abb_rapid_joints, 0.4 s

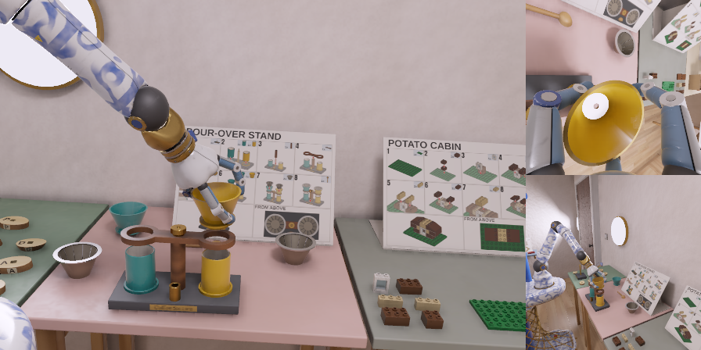R joints -17 26 -63 126 82 12 0, 441 -340 204, 39 -50 -77, -46 -83 31, 62, tips 0 -40 146, 30 18 146, -36 21 147. Torso joints 541. Base. Camera -418 -407 537, 95 0 -30, 1 -100 5
MoveAbsJ [-16.8,25.7,-62.9,125.5,81.8,12.3,0.2], vmax, fine, tool0;
g_MoveTo 61.5;
Set_thumb [0.0,-40.1,146.3];
Set_index [29.7,17.9,146.0];
Set_middle [-35.7,21.0,146.7];
Set_torso [540.6];
Set_base [0.0,0.0,0.0];

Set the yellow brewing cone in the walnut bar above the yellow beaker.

MoveAbsJ [-17.8,27.7,-64.7,124.7,78.1,14.5,4.5], vmax, fine, tool0;
g_MoveTo 46.2;
Set_thumb [0.0,-33.9,145.3];
Set_index [29.3,17.5,146.0];
Set_middle [-29.2,12.6,144.7];
